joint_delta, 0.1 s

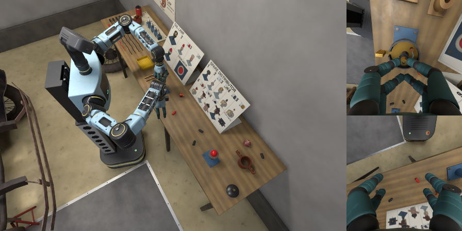R joints 125 53 -114 114 111 -86 -34, 423 -200 221, 0 0 -100, 0 100 0, 84, tips 19 -50 131, 19 50 131, -19 50 131, -19 -50 131. L joints 107 36 -106 101 102 -75 -91, 480 97 154, 5 -10 -99, 89 45 0, 9, tips 19 12 130, 19 -14 130, -19 -6 128, -19 6 128. Torso joints 726. Base. Camera 382 -799 1219, 10 48 -87, 98 -19 0

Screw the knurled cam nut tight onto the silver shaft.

R500501500501500500500501t500500500i500500500m500500500r500500500 L479502523489525478192491t500492498i500510496m500505498r500495498
